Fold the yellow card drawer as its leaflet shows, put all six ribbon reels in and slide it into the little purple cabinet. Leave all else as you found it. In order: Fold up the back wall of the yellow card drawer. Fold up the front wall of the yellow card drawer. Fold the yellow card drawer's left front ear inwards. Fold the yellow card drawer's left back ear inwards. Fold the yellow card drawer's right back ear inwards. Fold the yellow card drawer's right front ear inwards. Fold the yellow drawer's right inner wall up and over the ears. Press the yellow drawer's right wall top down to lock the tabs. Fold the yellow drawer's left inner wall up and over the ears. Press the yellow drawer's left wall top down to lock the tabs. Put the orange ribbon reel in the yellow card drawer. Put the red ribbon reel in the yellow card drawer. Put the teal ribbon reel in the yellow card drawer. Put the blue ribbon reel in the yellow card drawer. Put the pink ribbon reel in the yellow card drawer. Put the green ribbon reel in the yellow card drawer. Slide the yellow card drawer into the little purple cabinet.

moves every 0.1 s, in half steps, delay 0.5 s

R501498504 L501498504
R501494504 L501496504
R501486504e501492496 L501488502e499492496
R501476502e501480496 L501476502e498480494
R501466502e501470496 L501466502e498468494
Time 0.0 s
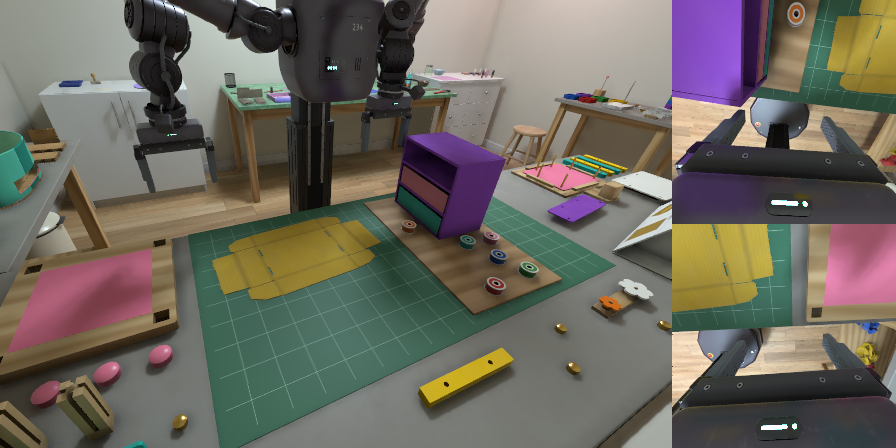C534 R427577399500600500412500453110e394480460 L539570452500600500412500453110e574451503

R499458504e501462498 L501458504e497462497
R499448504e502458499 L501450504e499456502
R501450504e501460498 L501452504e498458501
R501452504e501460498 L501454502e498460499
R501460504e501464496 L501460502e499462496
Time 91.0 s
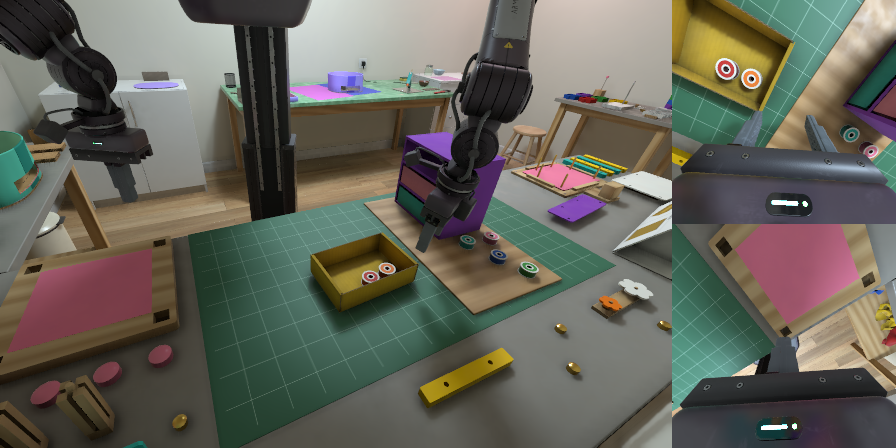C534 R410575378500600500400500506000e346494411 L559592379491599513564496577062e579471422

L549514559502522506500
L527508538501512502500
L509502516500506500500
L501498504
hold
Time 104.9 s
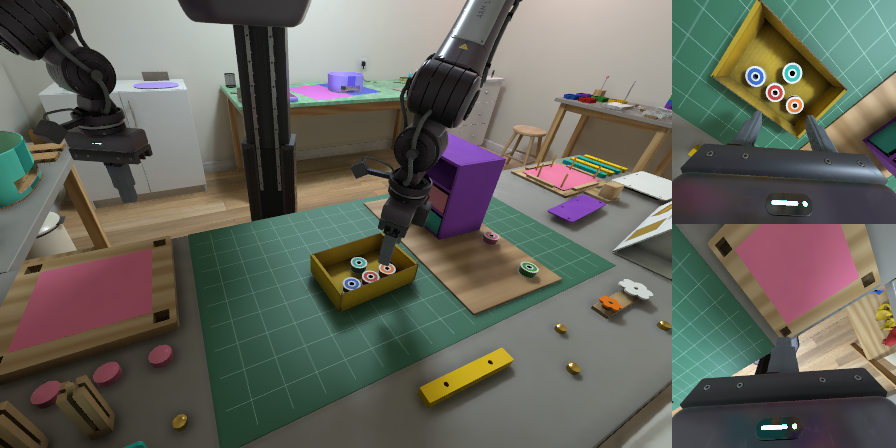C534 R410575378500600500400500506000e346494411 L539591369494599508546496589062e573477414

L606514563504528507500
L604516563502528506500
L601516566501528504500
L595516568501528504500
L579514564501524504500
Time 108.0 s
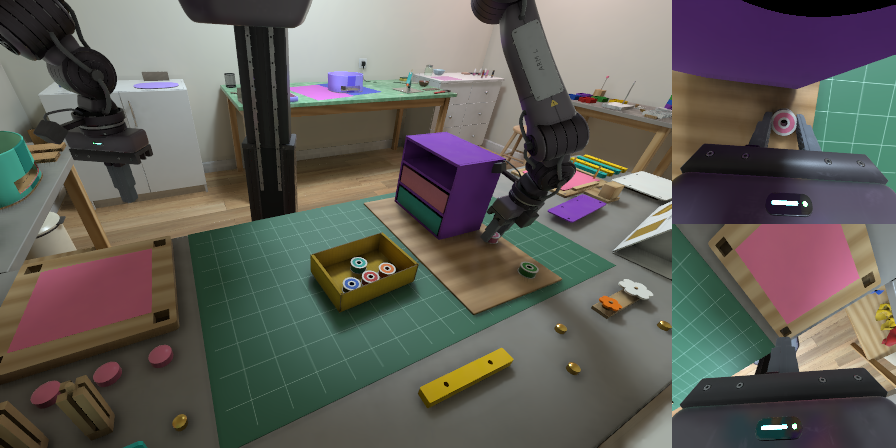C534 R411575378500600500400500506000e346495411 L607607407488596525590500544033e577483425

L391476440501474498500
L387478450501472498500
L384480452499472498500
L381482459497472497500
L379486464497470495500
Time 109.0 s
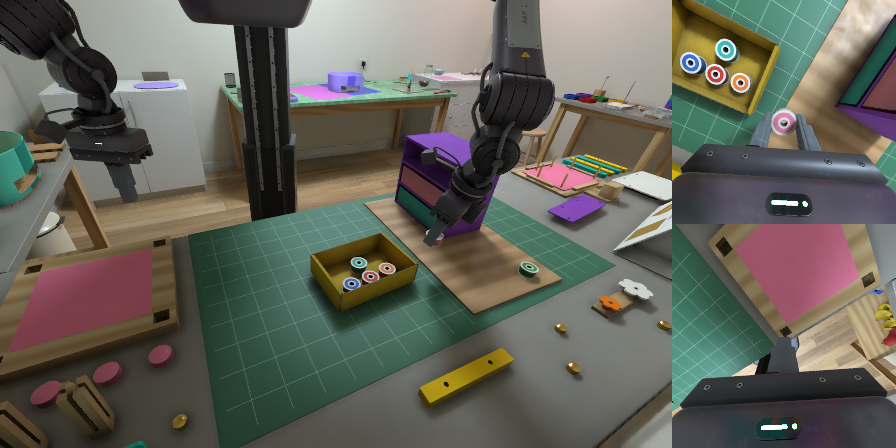C534 R410575378500600500400500506000e346495411 L557592380482597519563496578033e579475423

L405520486492474494500
L434514493495482495500
L467506499498490499500
L489500499
hold
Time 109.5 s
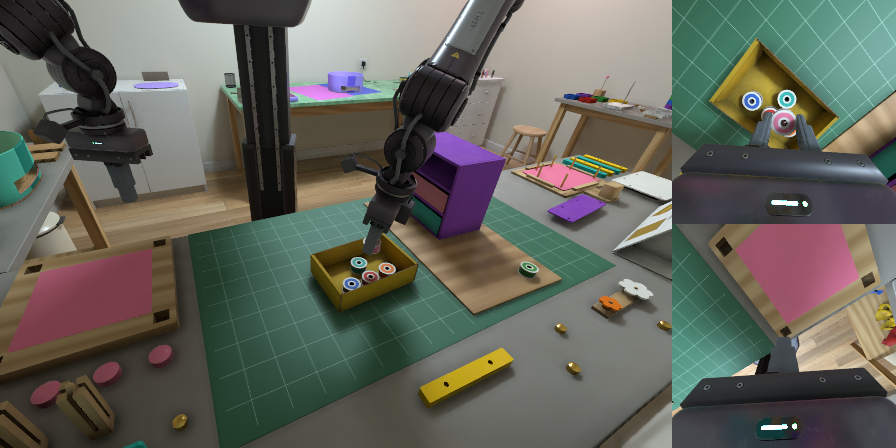C534 R410575378500600500400500506000e346494411 L524594373484598509538498592033e573481415

hold
hold
hold
L501520502
L499540502
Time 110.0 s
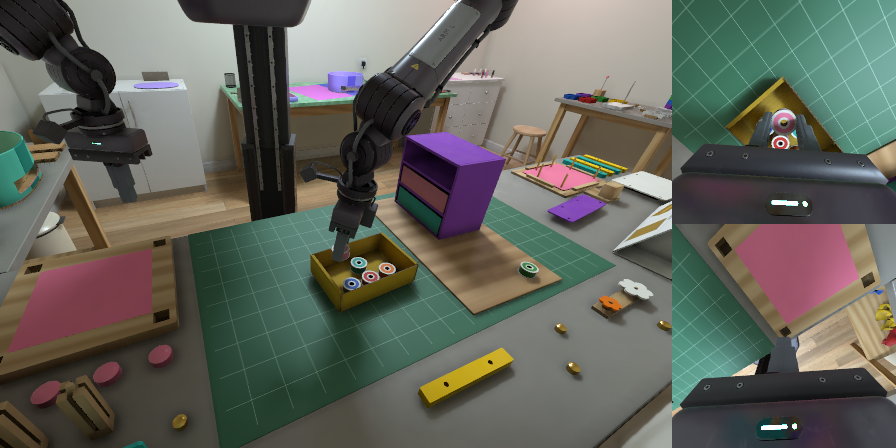C534 R410575378500600500400500506000e346494411 L511596371486599504527500596033e567486410

L499548504
L498542501
L501536502499502498500
L498528501499502498511
L499516502500500500500
hold
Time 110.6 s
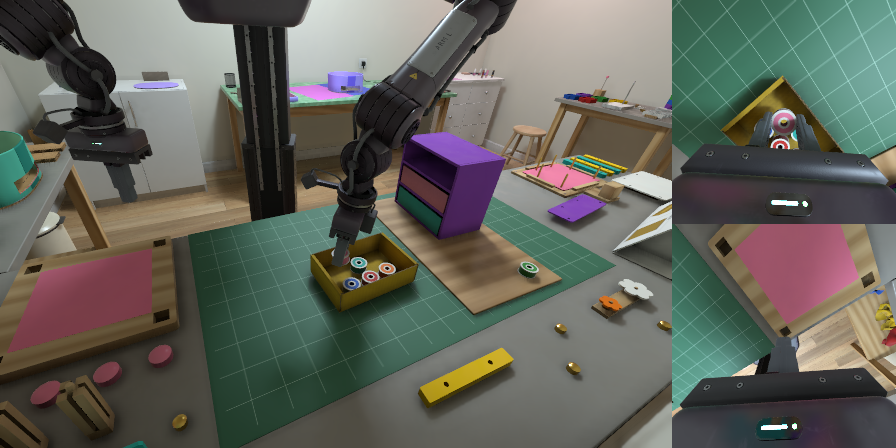C534 R410575378500600500400500506000e346494411 L511601371486599504527500596033e566489410

hold
hold
hold
L501494502
L501472502e507482496
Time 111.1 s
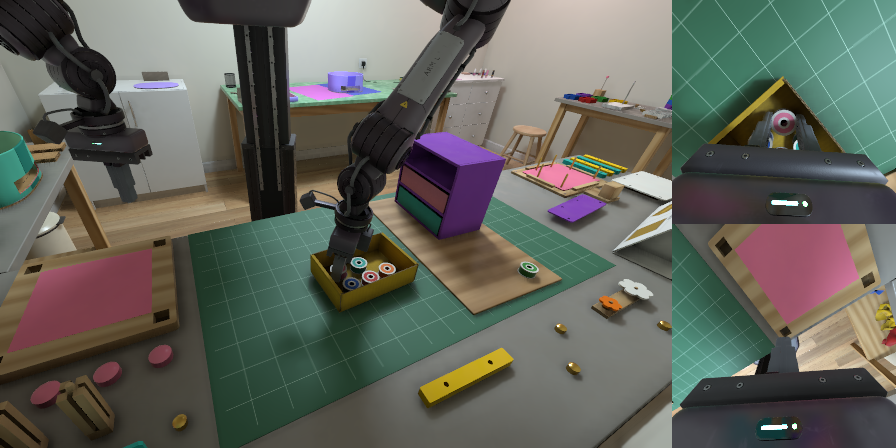C534 R410575378500600500400500506000e346494411 L511610371487599504528500596033e561493409

L501448502
L501432502
L507430502500500500506
L546446500499502498500
L587468501501502496513
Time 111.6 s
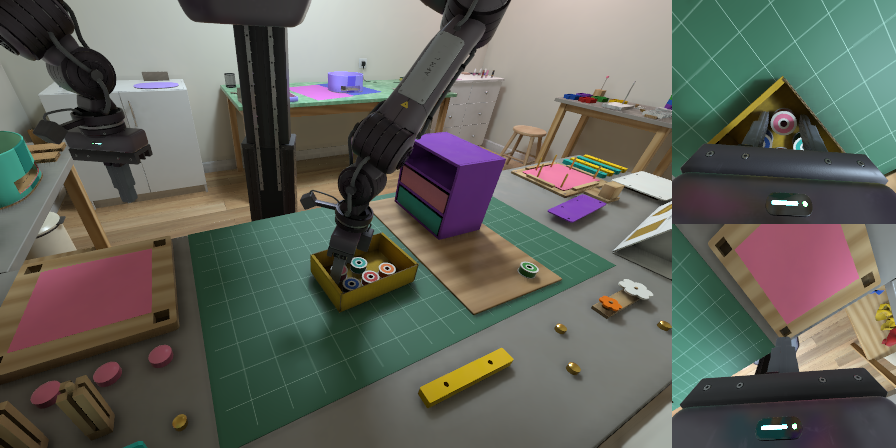C534 R410575378500600500400500506000e346494411 L511610371486599504527500596044e562493409

L615482502500502494500
L625490504498502494518
L628496505498502494500
L628502505498500492500e522476527
L624506508497500490500
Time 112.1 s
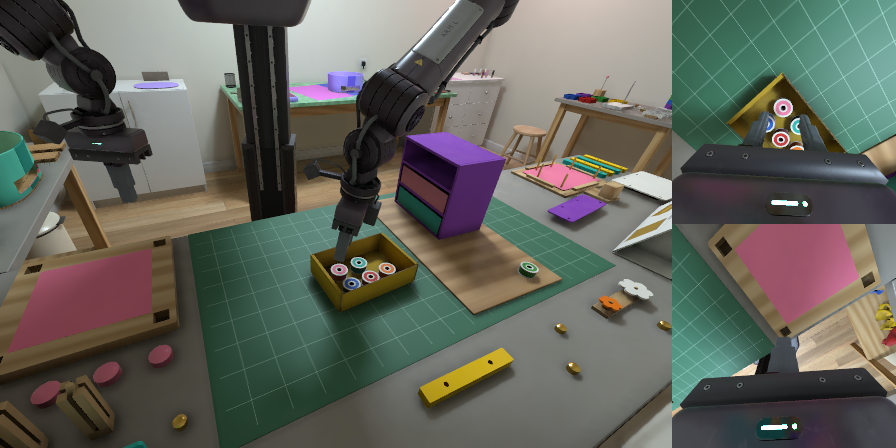C534 R410575378500600500400500506000e346494411 L515594371487599503528500596044e569484412

L625508510499502490500
L624510514499502490500
L626510514497500490500
L626510514495500491500
L624510514495502489500
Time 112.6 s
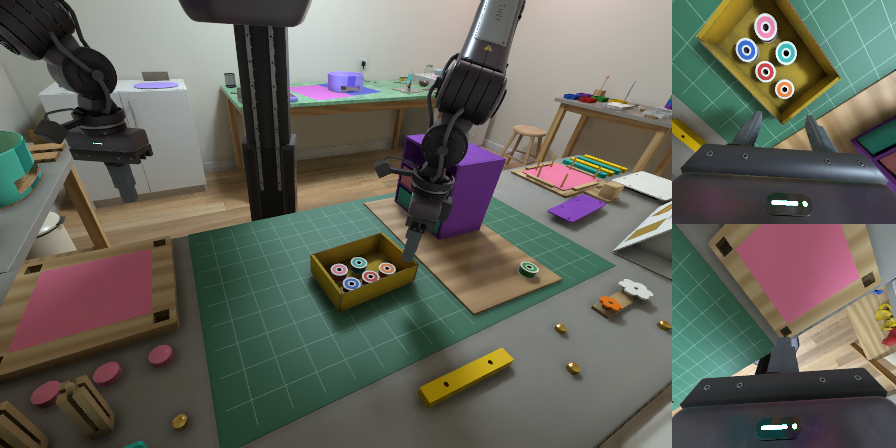C534 R411575378500600500400500506000e346494411 L549592371493600503529499596062e578477422

L623512519494502487500
L619512518494502487500
L604512518495502489500
L582512513495504491500e490512486
L548508510496502493500
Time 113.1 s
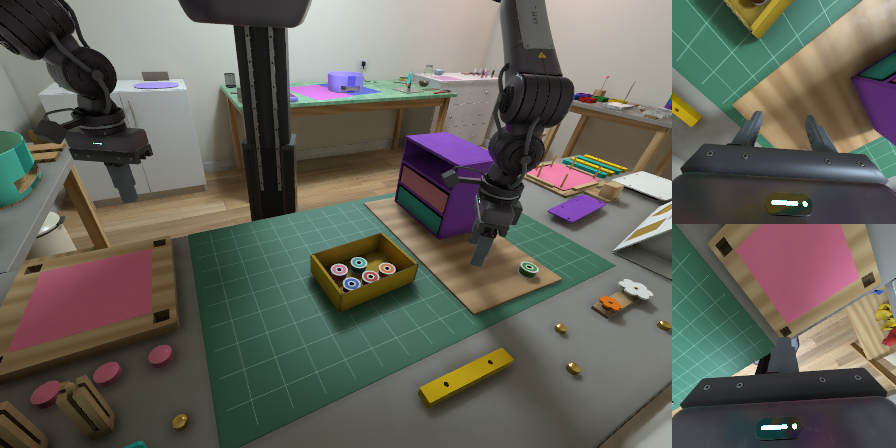C534 R411575378500600500400500506000e346494411 L584595373501600501530499595062e581475428

L519500503
L503498503499500498500
hold
hold
hold
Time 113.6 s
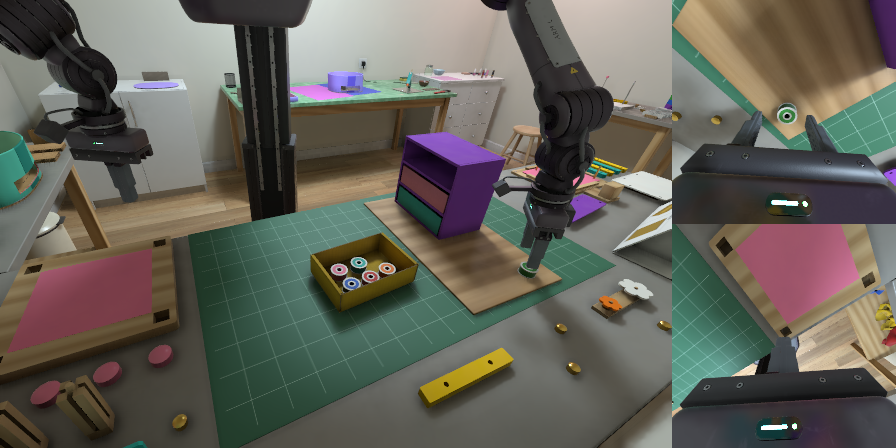C534 R411575378500600500400500506000e346494411 L614599378511599496532500595062e581478428

hold
hold
L496496501
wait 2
L497498503
hold
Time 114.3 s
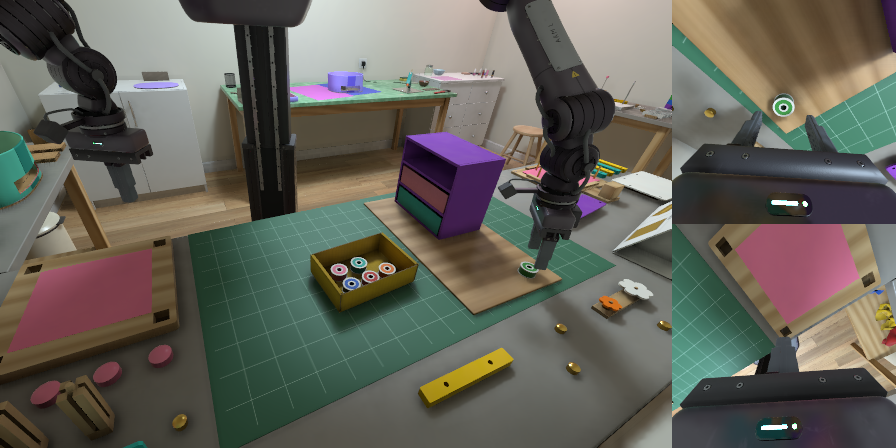C534 R411575378500600500400500506000e346494411 L617600378513599495533500595062e580478428

L497502503
L495520503
L493538504500500500488
L495542503
L496536501500500500469
L497520503
hold
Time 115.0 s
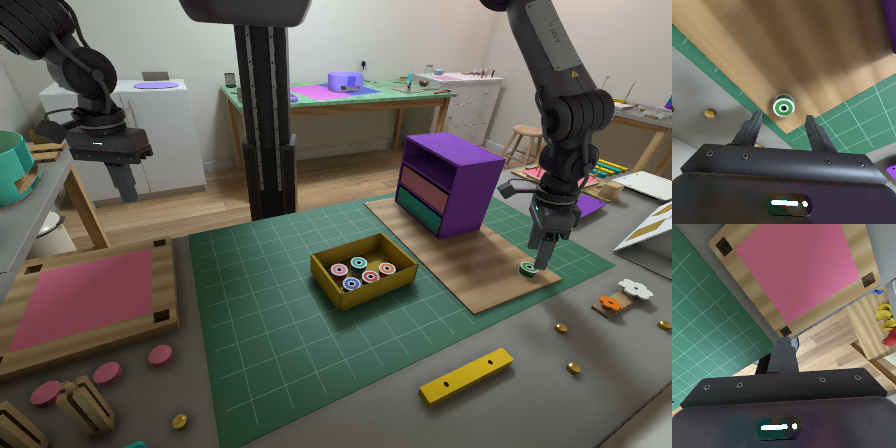C534 R411575378500600500400500506000e346494411 L616600378513599495532500595062e580478428

L499496502
L499492502
L498466501
L492442500500500500496
L456446499501498502500
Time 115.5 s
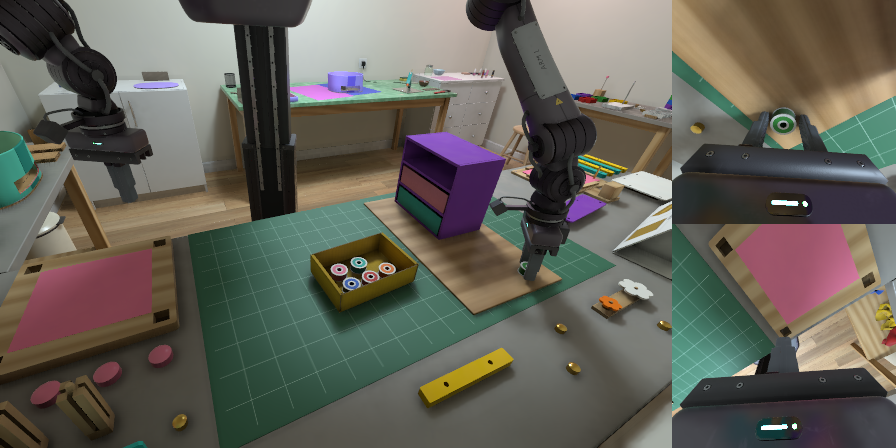C534 R411575378500600500400500506000e346494411 L616610378512599496533500595037e576486424

L415466500503496505500
L392476498504496507500
L384476498504496507500
L382478501504498507500
L383482502504498507500e499490490
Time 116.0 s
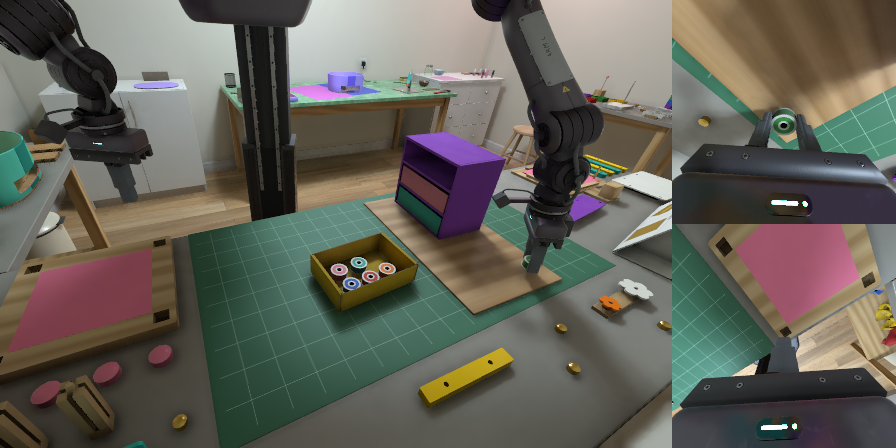C534 R411575378500600500400500506000e346494411 L615603378513599496532500595034e579480427

L381482505502498508500
L382484507502498506500
L382486509502498506500
L381492513
L384502515499500504500
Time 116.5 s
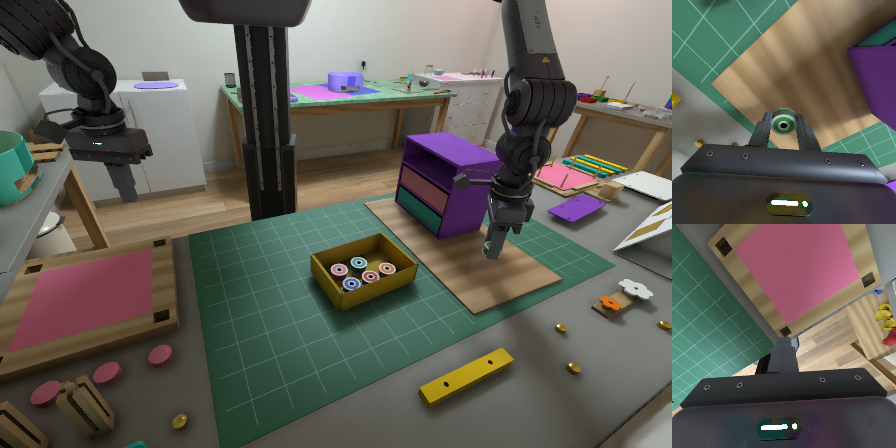C534 R410575378500600500400500506000e346494411 L588596377507600499530499595034e583474432

L388510514499500504500
L404514513
L425516512501498502500
L453510509
L479504506499500502500
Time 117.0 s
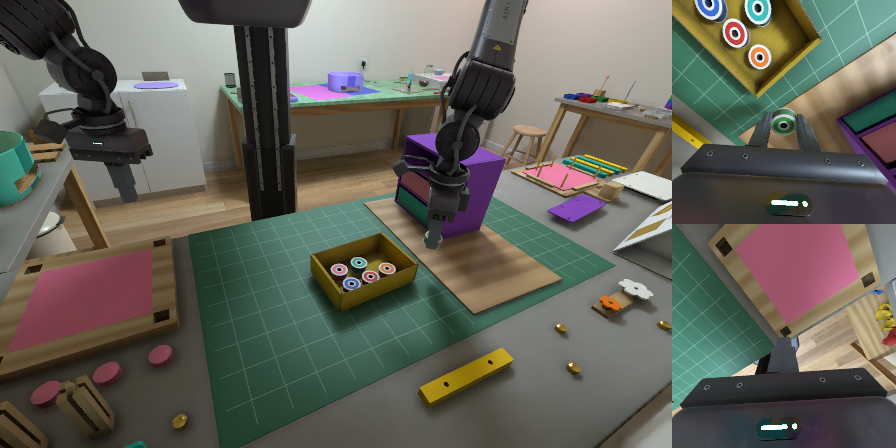C534 R410575378500600500400500506000e346495411 L556593379503600501528499596034e582475429

hold
hold
hold
hold
hold
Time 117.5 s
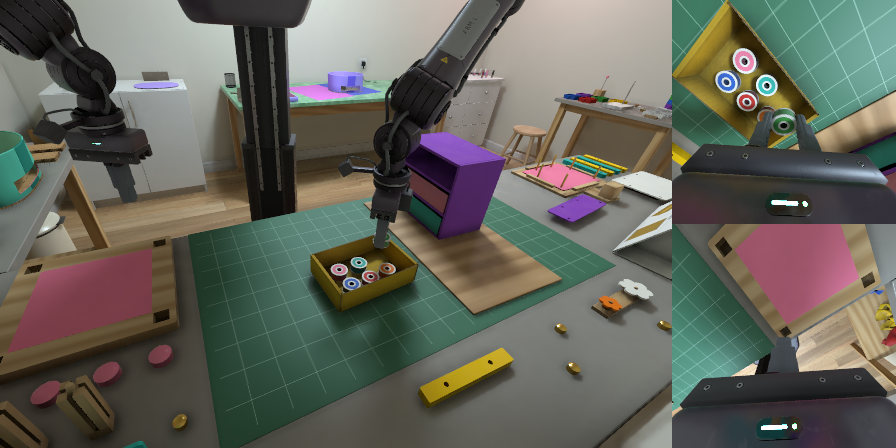C534 R410575378500600500400500506000e346495411 L533596382500600500527500596034e577481422

L498498501
L499510502e490502484
L499530502e485512481
L501544502
L499546502
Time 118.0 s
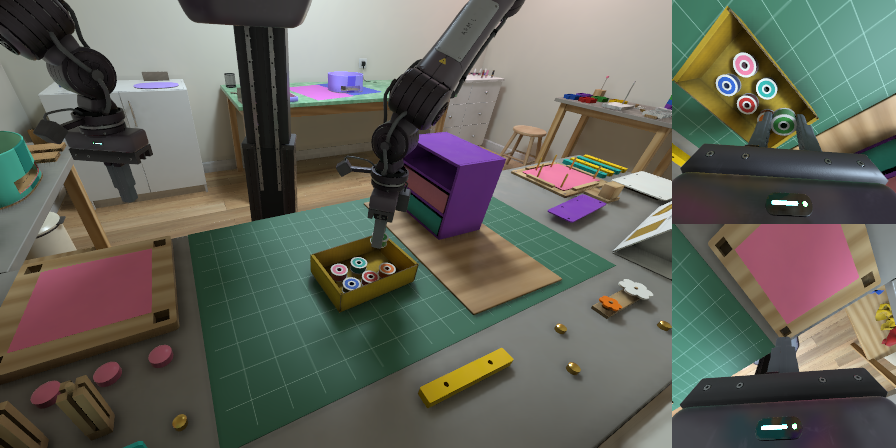C534 R410575378500600500400500506000e346495411 L532596383499600500528500596034e577481422

L498540501
L499534502
L499522502499500498510
L501508502
hold
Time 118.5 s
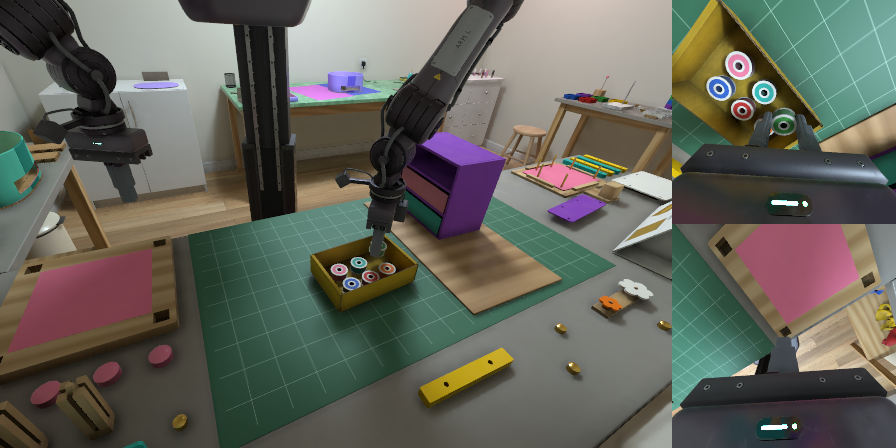C534 R410575378500600500400500506000e346494411 L532604383500600500528500596034e575483420

hold
L499480502
L499448502
L500428492500492500497
L501426479500478500500
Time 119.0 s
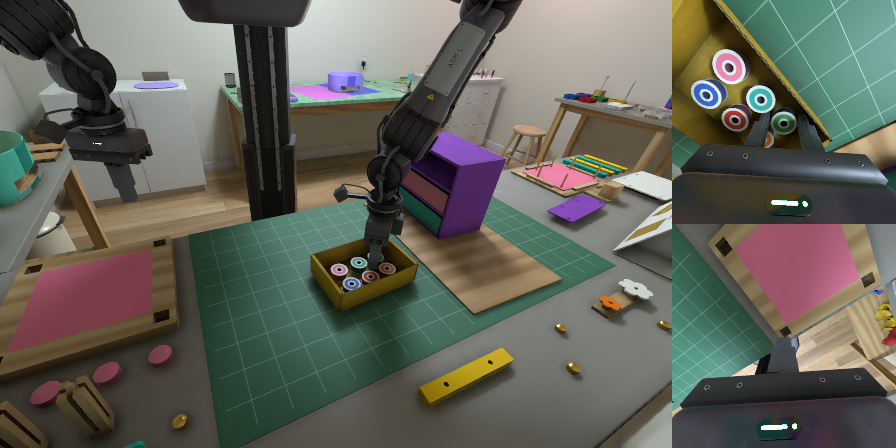C534 R410575378500600500400500506000e346494411 L532610383500600500527500596044e572488418

L500446463501462502500
L500476446500448500493
L499496434502440499489e473512460
L498500432502438499500e468514457
L500504438500442500496e470518465
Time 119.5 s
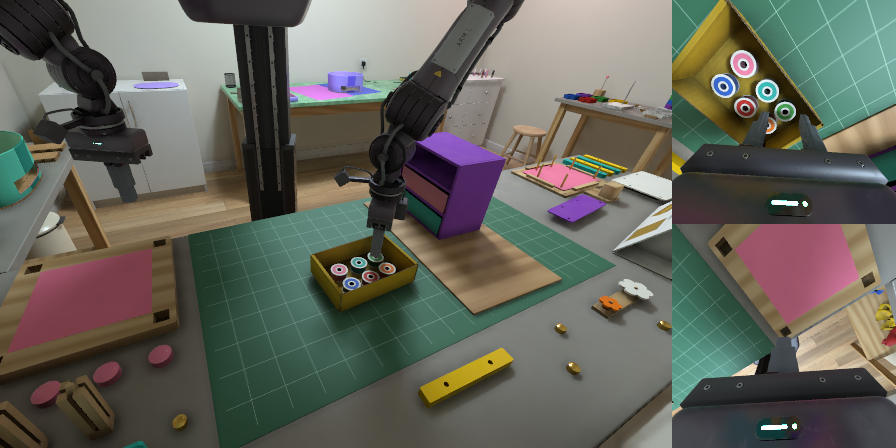C534 R410575378500600500400500506000e346494411 L532599381500600500523500597044e575483420

L499516451500450500500e469522471
L499518467500466500500e473520476
L500510485498482501500
L499504496
hold
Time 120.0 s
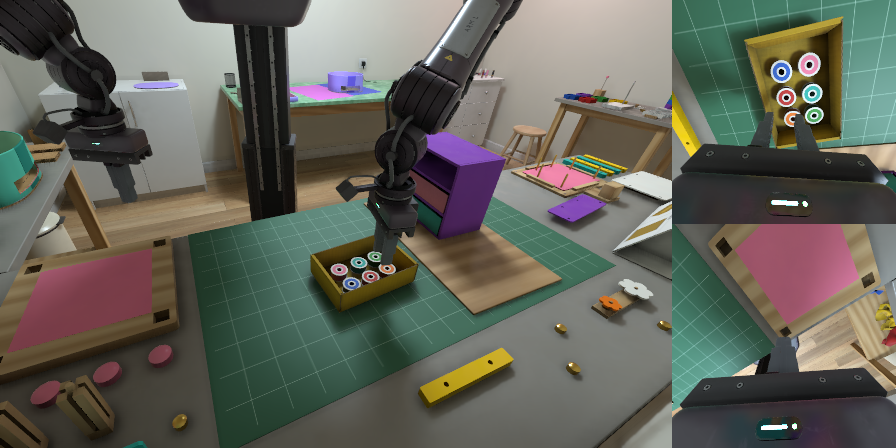C534 R410575378500600500400500506000e346494411 L532594365500600500472500596026e571483414

L501498502
hold
hold
hold
hold
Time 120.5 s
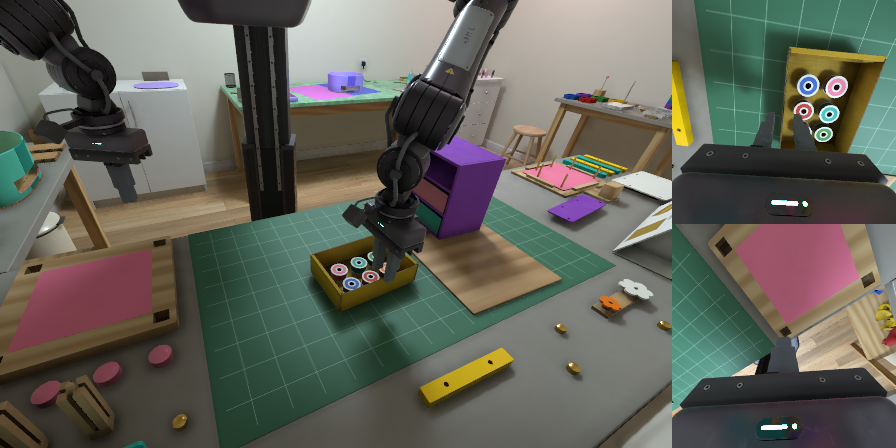C534 R410575378500600500400500506000e346494411 L532598358500600500451500587026e567487410

L501498502
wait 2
L501516502
L499532502
L497536505
L497530505500500500494
L499518502
hold
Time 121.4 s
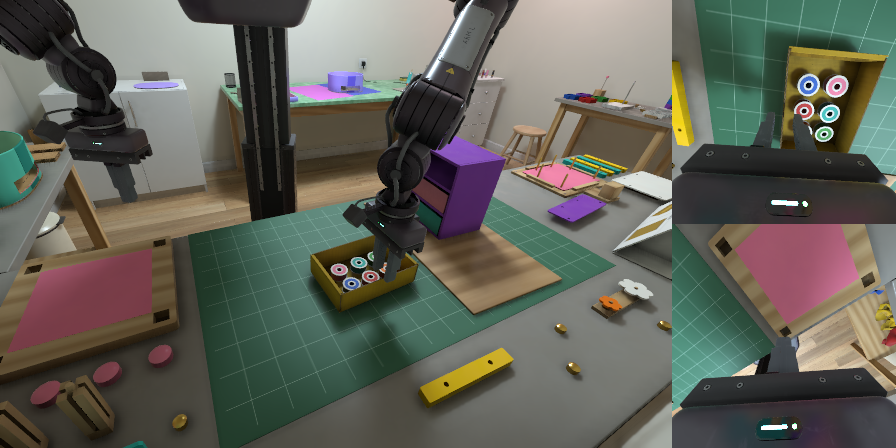C534 R410575378500600500400500506000e346494411 L532598358500600500451500587026e567487410

hold
L501498502500500500494
hold
L501498502500500500495
hold
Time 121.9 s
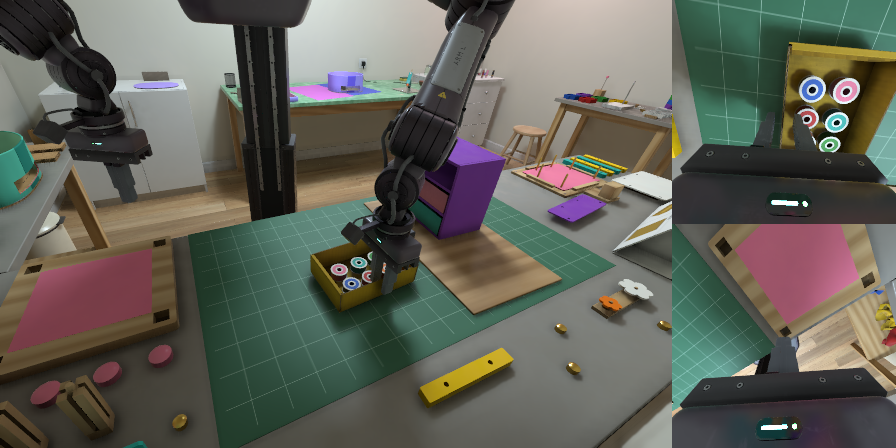C534 R410575378500600500400500506000e346494411 L532606359500600500452500587020e564491409

L499498502500500500497
L499498502
L499498502499500498497
L501498502
L501498502500500500500
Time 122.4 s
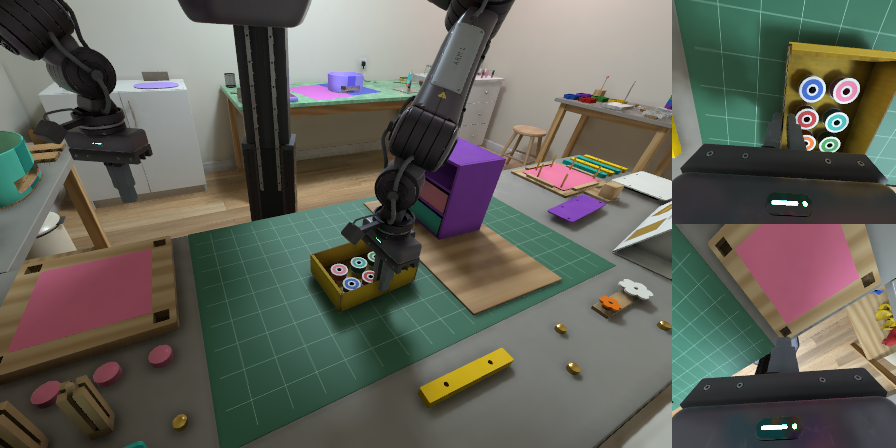C534 R410575378500600500400500506000e346494411 L532606359500600500452500587008e564491409

L501500502500500500504
L501494502500500500490
L499464502
L499434504500502500500
L496440524500520500504
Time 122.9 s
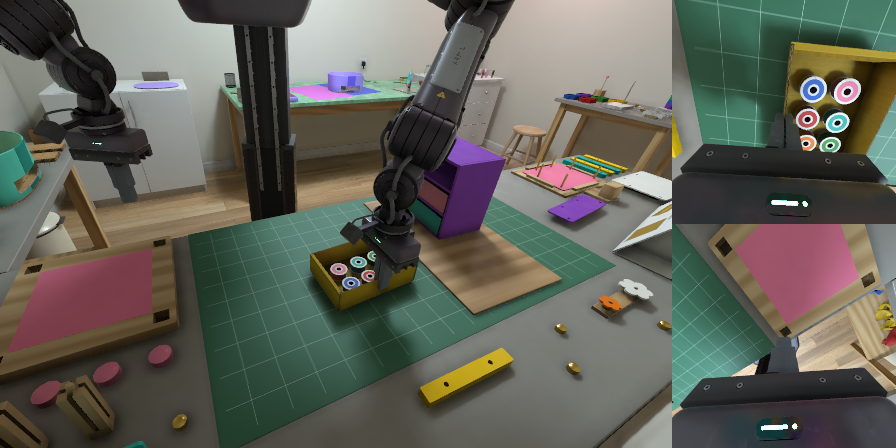C534 R410575378500600500400500506000e346494411 L532606359500600500452500587001e564491409

L493460545500540500490
L492472554500548500500e524474519
L492472554500550500500e521474517
L490472555500550500500
L490472555500548500500
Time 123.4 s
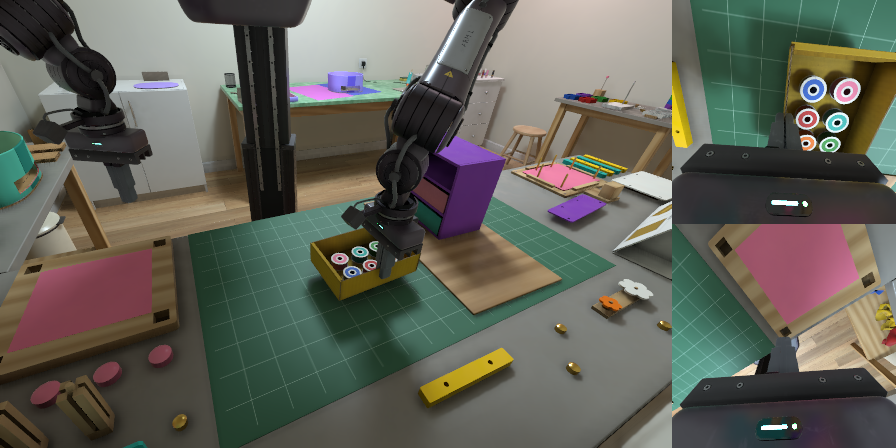C534 R410575378500600500400500506000e346494411 L532597359500600500454500589001e567488411

L490472555500548500500
L492472554500548500500
L490472556500550500500
L490470556500550500500
L490470556502548499500
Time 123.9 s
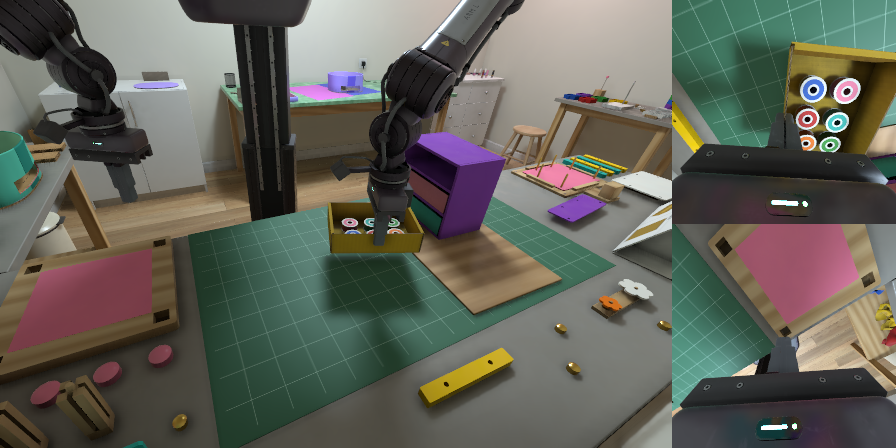C534 R410575378500600500400500506000e346494411 L530589374500600500498500600001e574481417

L493472558502548499500
L495472557500548500500
L497470559500548500500
L500468562500548500500
L503468564500548500500
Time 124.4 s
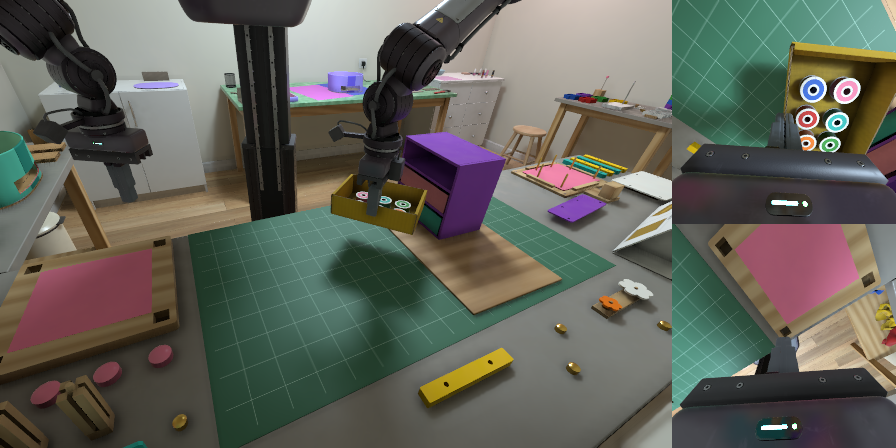C534 R410575378500600500400500506000e346494411 L528581388500600499543501590001e580476425

L506472562502544499500
L509476556501538498500
L505484534501524498500
L502494514
L501498504500502500500
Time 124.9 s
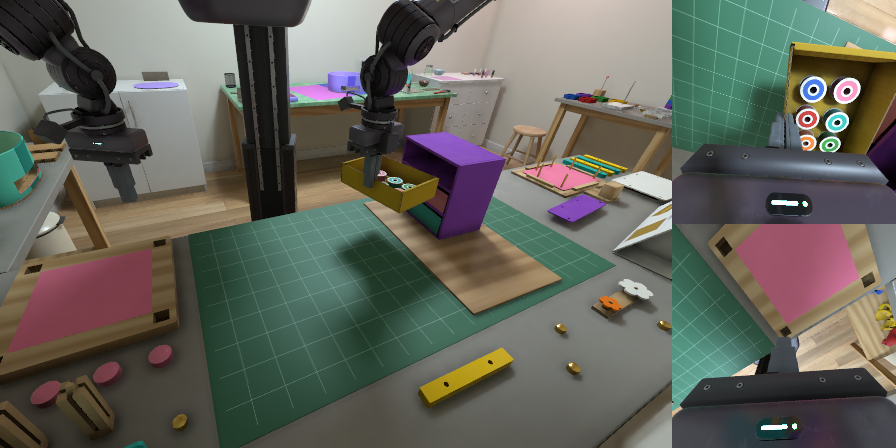C534 R410575378500600500400500506000e346494411 L527573404500600500579500561001e584470435

hold
hold
hold
hold
L514500507501500498500
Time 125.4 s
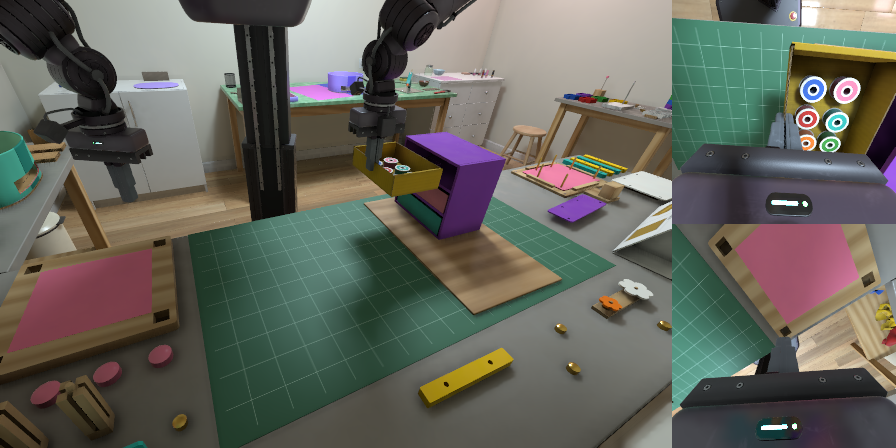C534 R410575378500600500400500506000e347494411 L529569413501600500591499541001e587466444

L532500510
L542498516
L547498521
L550500526
L552500525
L552500525e493476560
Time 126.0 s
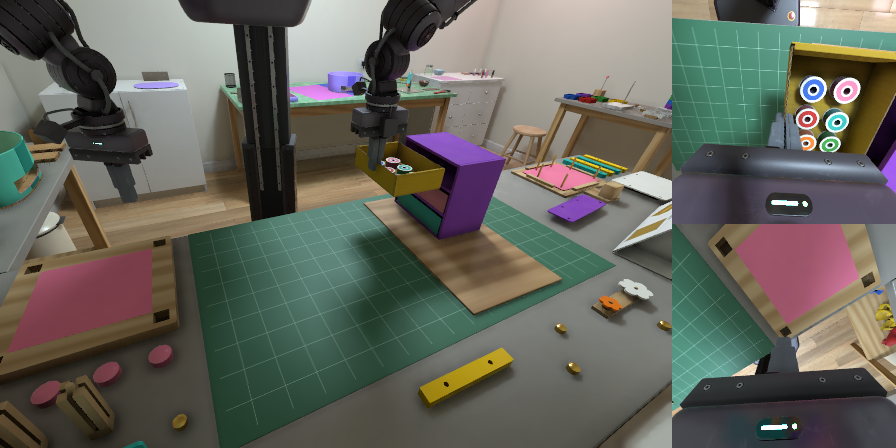C534 R410575378500600500400500506000e346494411 L531569414502600501592498540001e587466446

L552500525
L550500524
L546500523
L539500521
L529500515500500500510
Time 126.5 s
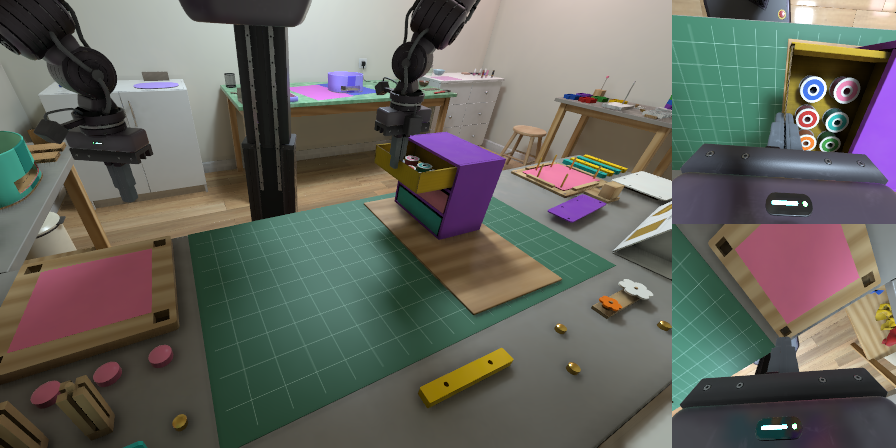C534 R410575378500600500400500506000e346494411 L545569420502600501592498540001e587458461

L515498508
hold
L499498502
hold
hold
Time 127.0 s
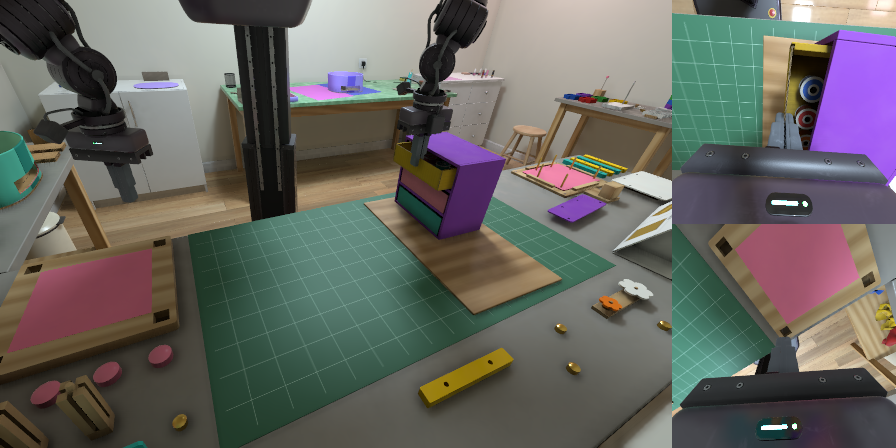C534 R410575378500600500400500506000e346495410 L557570425501600501591498540001e585452474

L499494502
L499474502
L496454501501500498500
L485462500505500488500
L476482496510500477503
L473500491513500472500
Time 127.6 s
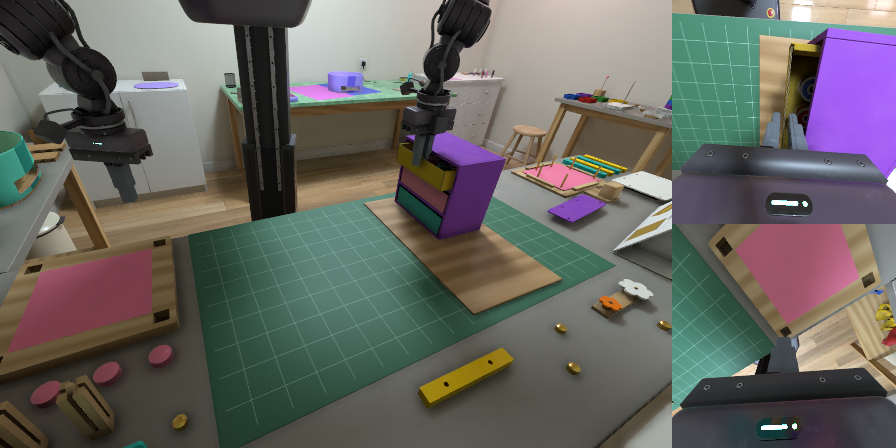C534 R410575378500600500400500506000e347495410 L559569426501600501592498540011e584451475

L477514490513500472497
L491532496507500481500
L508542506502500493495
L524530520
L536510526
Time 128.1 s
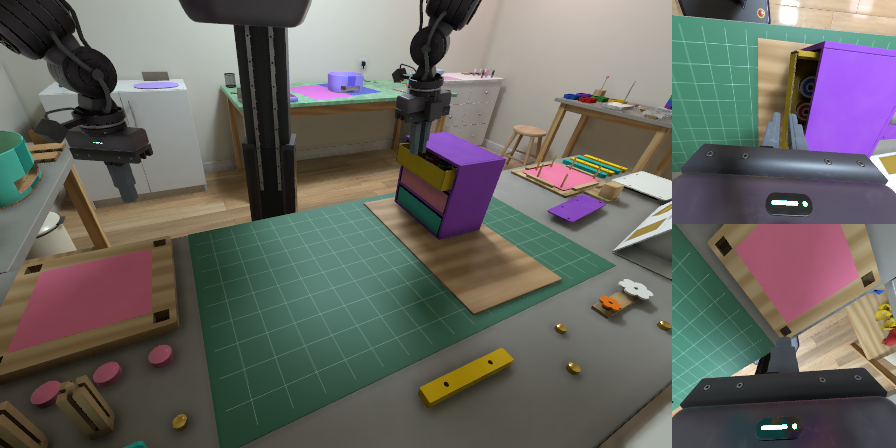C534 R410575379500600500400500506000e347495410 L555562425513599506591486540011e585453472

L537498521498500501497
L529498515500500500497
L514500507
L504500501
hold
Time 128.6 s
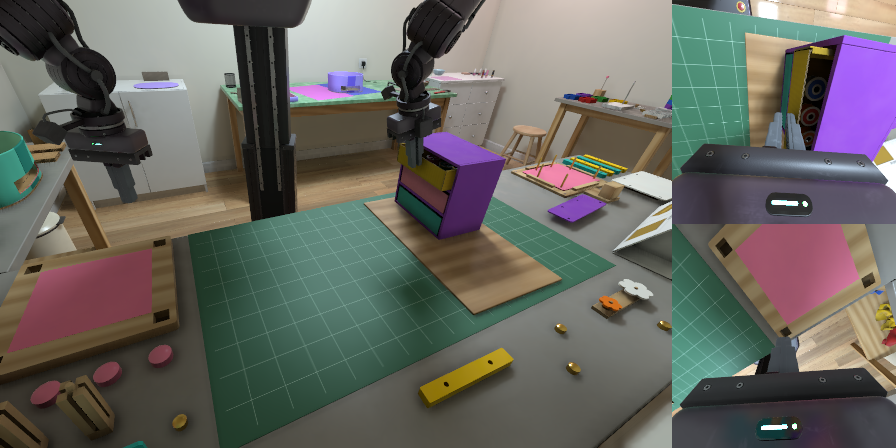C534 R410575378500600500400500506000e346495411 L557570426524597511588474539006e588461456

hold
hold
hold
hold
hold
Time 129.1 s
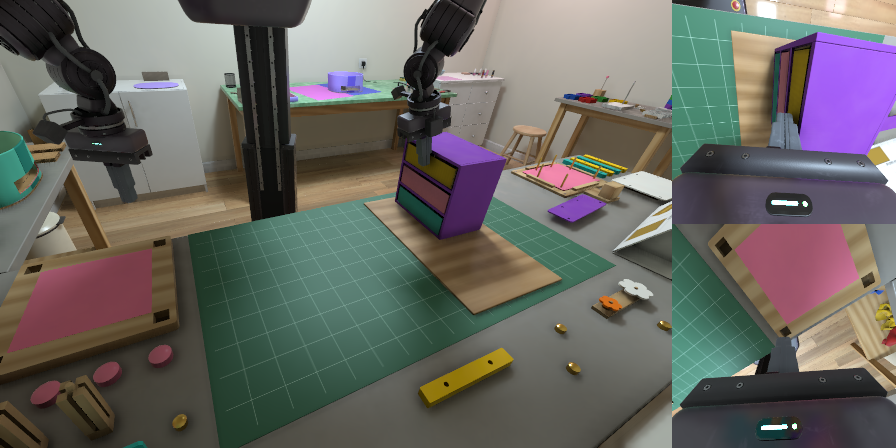C534 R410575378500600500400500506000e347495410 L562570428524597511588474539000e587457462

hold
hold
L470494489500500500513
L440490477500500500529
L420488465
L413490461500500500540e492552392
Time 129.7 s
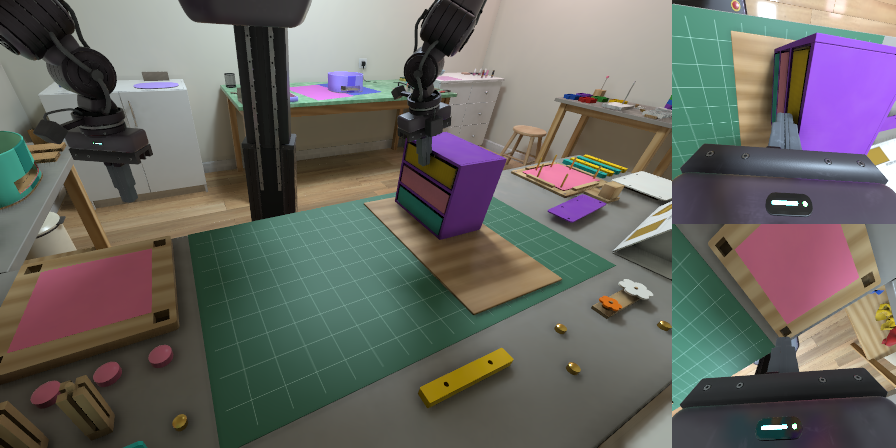C534 R410575378500600500400500506000e346495410 L562570428524597511588474539000e587457463

L414494463500500500535e482548385
L421496469500500500528e472536387
L439498479e468520405
L458498484e475504430
L475500492e482498455
